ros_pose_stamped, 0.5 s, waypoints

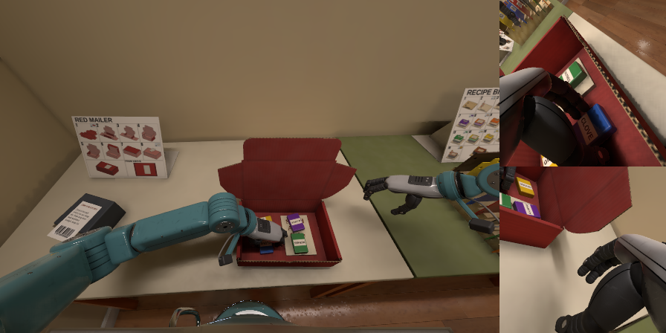R 398 -381 118, 4 5 -100, 64 77 7, 59, tips 15 10 124, 21 84 125, 4 84 125. L 320 -50 18, 4 -1 -100, -7 100 -1, 53, tips 15 -12 125, 21 -80 126, 3 -80 126. Base. Head 0 48. Camera 139 0 565, 67 0 -74, 0 -100 0
right_pose: {position: {x: 0.3982, y: -0.3814, z: 0.1180}, orientation: {x: 0.340, y: 0.940, z: 0.031, w: 0.013}}
right_gripper: {position: 0.0594}
right_thumb: {thumb_x: 0.0147, thumb_y: 0.0097, thumb_z: 0.1242}
right_index: {index_x: 0.0209, index_y: 0.0845, index_z: 0.1253}
right_middle: {middle_x: 0.0043, middle_y: 0.0837, middle_z: 0.1247}
left_pose: {position: {x: 0.3202, y: -0.0497, z: 0.0182}, orientation: {x: -0.036, y: 0.999, z: -0.005, w: 0.018}}
left_gripper: {position: 0.0526}
left_thumb: {thumb_x: 0.0149, thumb_y: -0.0124, thumb_z: 0.1245}
left_index: {index_x: 0.0208, index_y: -0.0797, index_z: 0.1256}
left_middle: {middle_x: 0.0035, middle_y: -0.0804, middle_z: 0.1260}
base: {forward: 0.0000, left: 0.0000, turn_left: 0.000}
head: {pan: -0.001, tilt: 0.837}

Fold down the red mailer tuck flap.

right_gripper: {position: 0.0596}
right_thumb: {thumb_x: 0.0148, thumb_y: 0.0094, thumb_z: 0.1242}
right_index: {index_x: 0.0210, index_y: 0.0843, index_z: 0.1253}
right_middle: {middle_x: 0.0043, middle_y: 0.0839, middle_z: 0.1248}
left_pose: {position: {x: 0.3201, y: -0.0497, z: 0.0461}, orientation: {x: -0.036, y: 0.999, z: -0.005, w: 0.018}}
left_gripper: {position: 0.0523}
left_thumb: {thumb_x: 0.0151, thumb_y: -0.0133, thumb_z: 0.1245}
left_index: {index_x: 0.0208, index_y: -0.0807, index_z: 0.1256}
left_middle: {middle_x: 0.0045, middle_y: -0.0805, middle_z: 0.1250}
base: {forward: -0.0002, left: -0.0002, turn_left: 0.000}
head: {pan: -0.003, tilt: 0.839}
